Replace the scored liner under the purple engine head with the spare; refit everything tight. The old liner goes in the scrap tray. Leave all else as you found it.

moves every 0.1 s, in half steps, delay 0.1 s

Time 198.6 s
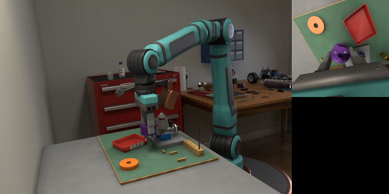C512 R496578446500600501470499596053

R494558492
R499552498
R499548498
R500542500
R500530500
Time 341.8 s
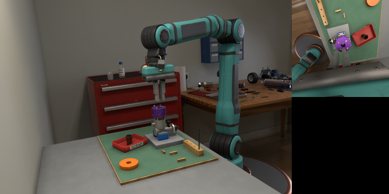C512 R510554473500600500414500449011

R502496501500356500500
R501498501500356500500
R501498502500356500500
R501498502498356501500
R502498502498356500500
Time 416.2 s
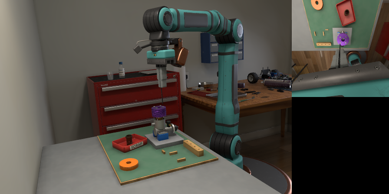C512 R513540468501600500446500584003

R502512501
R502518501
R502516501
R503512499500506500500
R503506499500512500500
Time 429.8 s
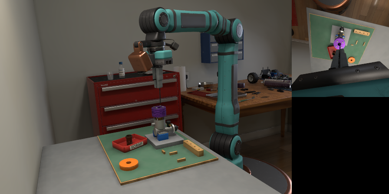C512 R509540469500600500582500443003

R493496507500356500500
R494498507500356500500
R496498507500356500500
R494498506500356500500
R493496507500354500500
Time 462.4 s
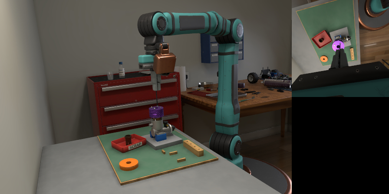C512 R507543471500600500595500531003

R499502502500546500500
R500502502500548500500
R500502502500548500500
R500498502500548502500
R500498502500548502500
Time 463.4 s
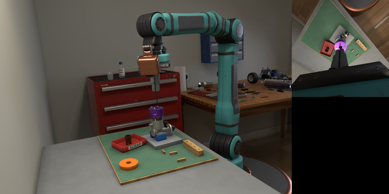C512 R507544471500600500596500471003

R501498502500548500500
R501498502500548500500
R499498503500546500500
R499498503498546501500
R499498503498548501500
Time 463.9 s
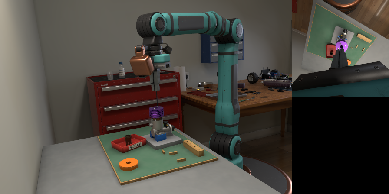C512 R506544471500600500582500443003

R500498503498548501500
R500498503498548501500
R500498503499548501500
R500498503499548501500
R500498503499548502500
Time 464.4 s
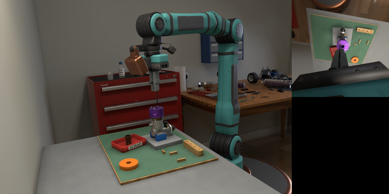C512 R506544471500600500562500421003

R500498503499548502500
R501498503499546502500
R501498503500536500500
hold
hold
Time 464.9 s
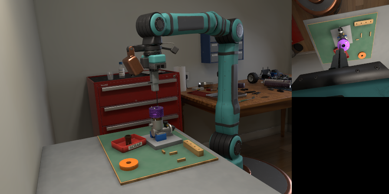C512 R506544472500600500538500408003

hold
hold
hold
R504498501497516501500
R504498501497528501500
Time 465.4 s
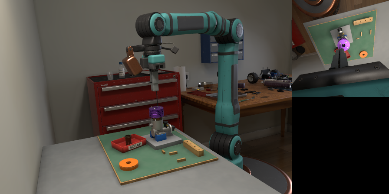C512 R506544472500600500536500407003

R503498503497538501500
R501498503500544500500
R501498502500546500500
R502498502500546500500
R502498502498546500500
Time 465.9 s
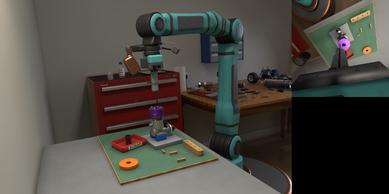C512 R506544472500600500513500401003

R502498502498546500500
R502498502498546500500
R502498502498546500500
R502498502498538502500
R502498502498530502500
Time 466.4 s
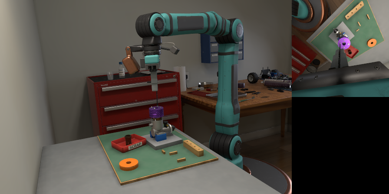C512 R506544472500600500485500401003

R502498502500524502500
R502498502500520500500
R502498501500518500500
R502498501498518501500
R502498501498518501500
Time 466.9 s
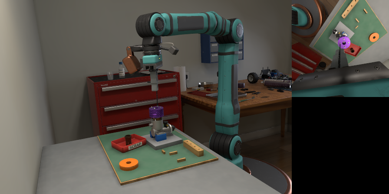C512 R506544473500600500472500404003

R502498501498518501500
R503498501498518501500
R503498501498518501500
R503498501498518501500
R503498501498518501500
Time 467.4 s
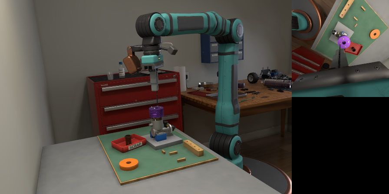C512 R506544473500600500464500407003

R503498501501518502500
R503498501501518502500
R503498501499518503500
R503498501498518501500
R503498501498518501500
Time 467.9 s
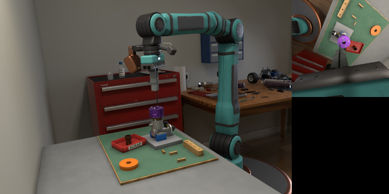C512 R506544473500600500454500411003

R503498501498518501500
hold
hold
hold
hold
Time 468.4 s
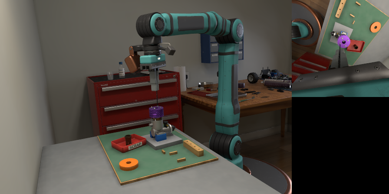C512 R506544473500600500448500415003

hold
R502498499500486500500
R502498499500472500500
R502498499500466500500
R502496499498472501500
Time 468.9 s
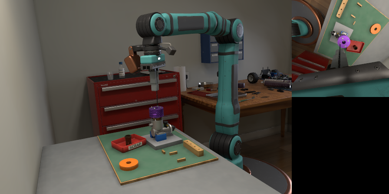C512 R506544473500600500457500410003

hold
R503492501
R503490501
R503486501
hold
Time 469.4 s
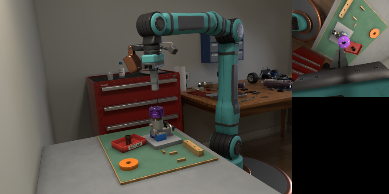C512 R506543472499600500463499407003

R501492502500498500500
hold
hold
hold
R502496499500480500500
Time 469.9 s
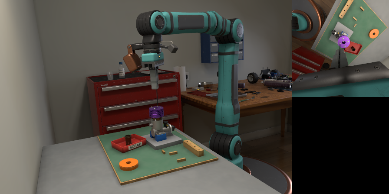C512 R506542472499600500464499407003

R501494497500456500500
R500492496500420500500
R500490494500392500500
R501490494500372500500
R502492492500364500500
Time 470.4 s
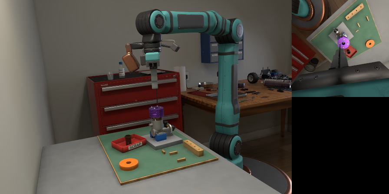C512 R506541471500600500512500401003

R501494492500360500500
R500496492500358500500
R499496493500358500500
R501496493500356500500
R501496492500356500500
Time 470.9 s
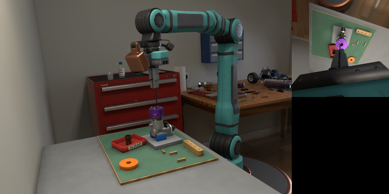C512 R506540470500600500586500449003

R500496493500356500500
R501496491500356500500
R501496492500358500500
R500496492500358500500
R500496492500358500500
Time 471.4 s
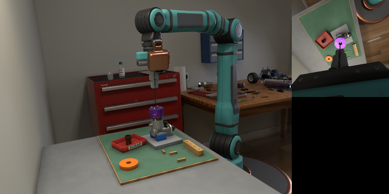C512 R506540468500600500592500538003

R499496491500356500500
R501496491500356500500
R500496492500356500500
R500496493500356500500
R499498494500358500500
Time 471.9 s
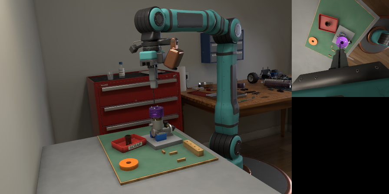C512 R505540466500600500524500597003

R500498494500362500500
R502496494500382500500
R501496494502408500500
R501496496502440501500
hold
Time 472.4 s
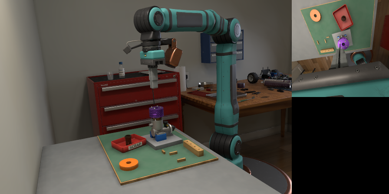C512 R505540464500600500453500589003

R502498501499486502500
hold
hold
hold
R501506503
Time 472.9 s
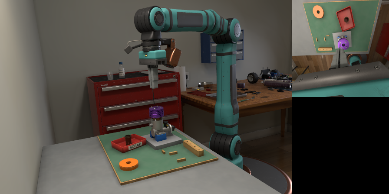C512 R505540464500600500448500585003

R501514503
R501520503
R501518503
R501512503500504500500
R499506502500510500500
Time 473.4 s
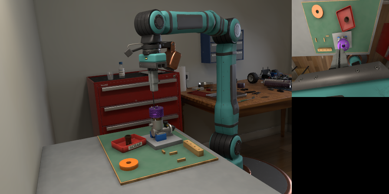C512 R505543464500600500448500586003

R500502500500516500500
R501500498500520500500
R503500499500520500500
R506500501500520500500
R505500503500520500500
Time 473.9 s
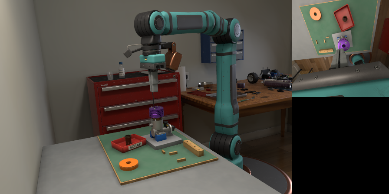C512 R505543464500600500458500591003

R505500504498520499500
R502500505498520499500
R500500504500520500500
R499500504500520500500
R497500501500520500500
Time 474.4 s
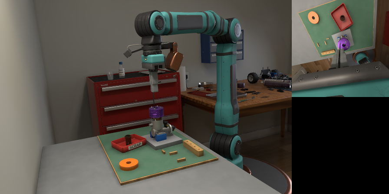C512 R505543464500600500470500595003

R498502499500518500500
R500502500500520500500
R502502499501534502500
R502502499500554502500
R500502498500568502500
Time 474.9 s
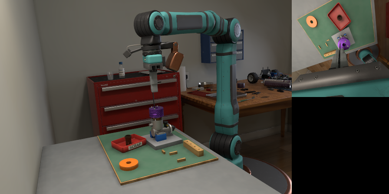C512 R505543464500600500488500599003

R500502498500576500500
R500502498500578500500
R500502498500576500500
R500502498498570502500
R500502500499564502500
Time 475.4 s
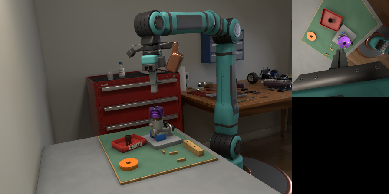C512 R505543463500600500535500594003

R500502500499556503500
R500502500500552500500
R500502500500548500500
R500502500500548500500
R500502500500548500500
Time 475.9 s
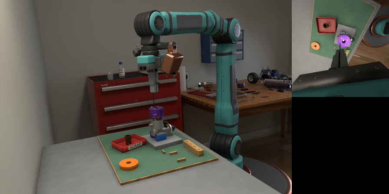C512 R505543463500600500565500576003

R498502501500548500500
R499502501500548500500
R499502501500546500500
R500502500500534500500
hold
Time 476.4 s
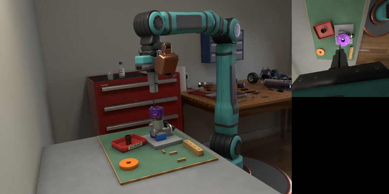C512 R505543463500600500584500554003

hold
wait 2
R501498503499500502500
hold
hold
R501498503499514502500
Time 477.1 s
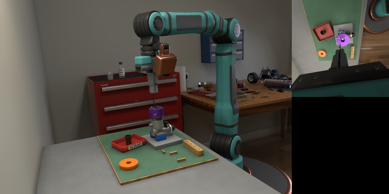C512 R505544463500600500586500551003

R499498502500526500500
R499498502500538500500
R499498502502544501500
R499498502501546503500
R499498502499546502500
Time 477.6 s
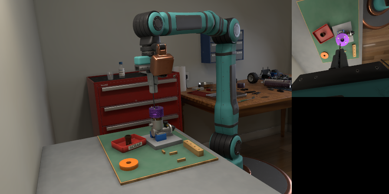C512 R504544463501600500594499534003

R499498502499544502500
R499498502500544500500
R500498502500546500500
R500498502500546500500
R500498502500546502500
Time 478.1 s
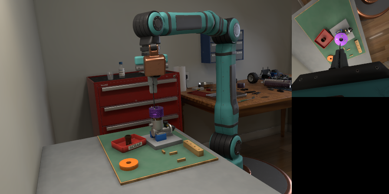C512 R504544463500600500600500505003

R500498502500544502500
R500498502500544502500
R498498502500544502500
R498498502500546500500
R498498502500546500500
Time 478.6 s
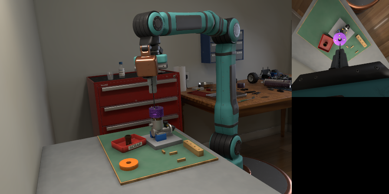C512 R504544463500600500597500476003

R499498502498546501500
R499498503499546503500
R499498503499546503500
R499498503499546503500
R499498503500544500500
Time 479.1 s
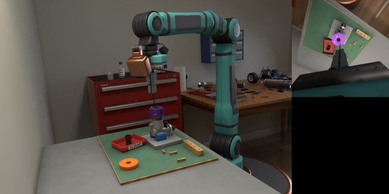C512 R503544463500600500586500448003

R499498503498544501500
R500498503498546501500
R500498503500546503500
R500498503500546503500
R500498503499546501500
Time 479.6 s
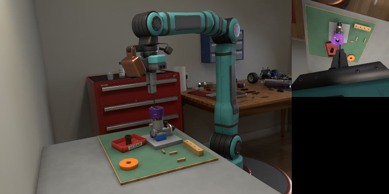C512 R503544463500600500567500426003

R500498503499546502500
R500498503499546502500
R501498503499546502500
R501498503499546502500
R500498504499546502500
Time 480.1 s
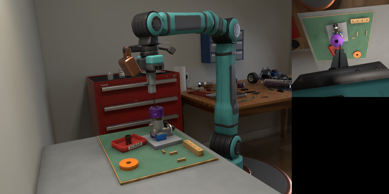C512 R503544463500600500543500410003

R500498504499544502500
R501498503500534500500
hold
hold
hold
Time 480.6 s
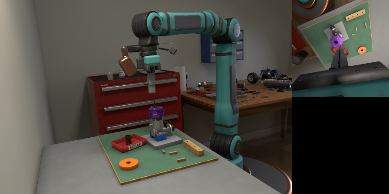C512 R503544464500600500522500402003

hold
hold
R502498502500516502500
R502498502500528502500
R501498504500540502500
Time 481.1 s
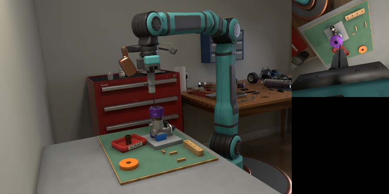C512 R503544464500600500518500402003

R501498504498544502500
R502498504498546500500
R502498504498546500500
R502498504500546500500
R502498504500546500500
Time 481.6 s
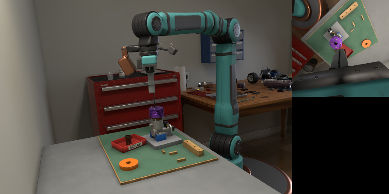C512 R503544464500600500488500401003

R502498504500548502500
R503498504500548502500
R503498503500548502500
R501498504498546501500
R501498504498546501500
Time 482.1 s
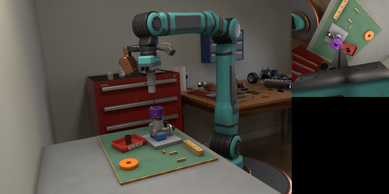C512 R503544464500600500463500407003

R502498504498546501500
R501498502501538502500
R501498502501530502500
R501498502501524502500
R501498502499520503500
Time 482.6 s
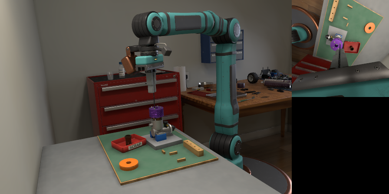C512 R503544465500600500442500418003

R501498502500518503500
R501498502500518503500
R501498502498518501500
R501498502498518501500
R501498502498518501500
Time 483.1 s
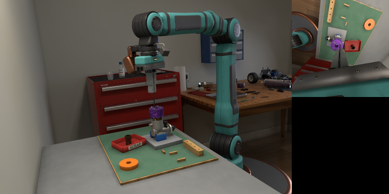C512 R503544465500600500433500425003

R501498501500518503500
R501498501500518503500
R501498501500518503500
hold
hold
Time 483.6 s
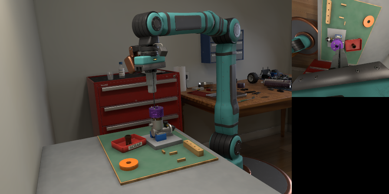C512 R503544465500600500427500432003

hold
hold
hold
R501498501500488503500
R500498500500472503500
R500498500500466503500
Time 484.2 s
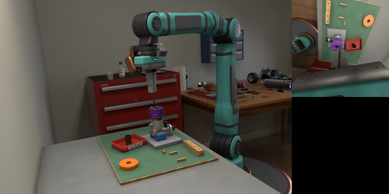C512 R503544465500600500429500429003

R500496500500472500500
hold
R501492502
R501490502
R501486502
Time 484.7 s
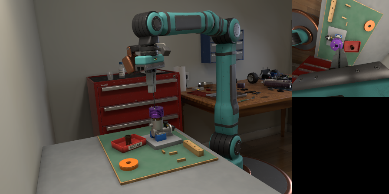C512 R503543465500600500439500421003

hold
hold
hold
hold
R502496503500478500500
R505494504500454500500
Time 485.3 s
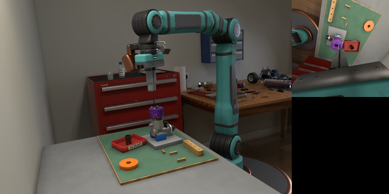C512 R503542465500600500439500421003

R507492502500420500500
R509490503500394500500
R509490504500376500500
R510492505498366501500
R509492506498362500500
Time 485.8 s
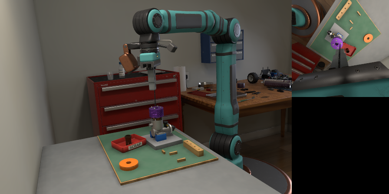C512 R504541465500600500491500400003

R510494506498360500500
R509496506500360500500
R509496504500358500500
R510496503500358500500
R510496504500358500500
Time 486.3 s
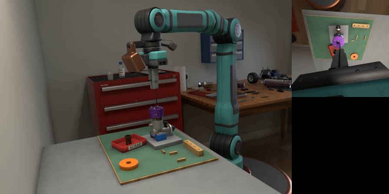C512 R506540465500600500573500432003

R511496504500360500500
R510496506500360500500
R510496505500358500500
R511496505500358500500
R510498505500358500500
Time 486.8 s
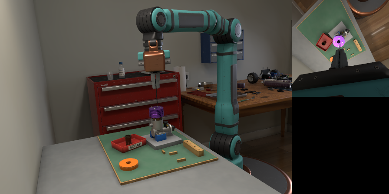C512 R507540466500600500599500516003

R509498504500358500500
R509498504500358500500
R509496504500358500500
R510496504500358500500
R510496505500358500500
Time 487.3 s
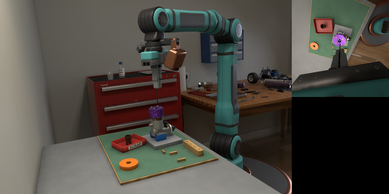C512 R509540466500600500547500588003

R510496504500360500500
R509496504500366500500
R508496504500384500500
R507498505500408500500
R505498504500442500500
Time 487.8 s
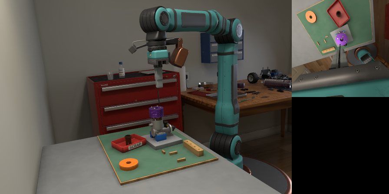C512 R510540467500600500463500593003

hold
hold
R502498501500494500500
hold
hold
